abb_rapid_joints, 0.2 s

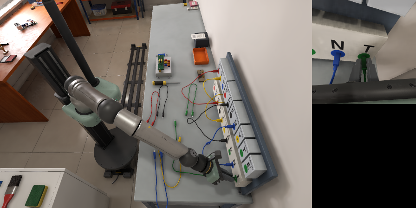R joints 14 70 25 55 -138 -6 -97, 905 18 900, 80 24 -54, 47 -81 34, 11. Torso joints 532. Base. Camera 809 -284 1710, -39 48 -79, 84 53 -10
MoveAbsJ [14.1,70.5,25.0,55.5,-138.0,-6.1,-97.3], vmax, fine, tool0;
g_MoveTo 10.8;
Set_torso [531.7];
Set_base [0.0,0.0,0.0];

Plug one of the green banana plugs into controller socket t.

MoveAbsJ [12.2,71.6,23.0,52.3,-137.6,-7.4,-95.9], vmax, fine, tool0;
g_MoveTo 0.0;
Set_base [0.0,0.1,0.0];
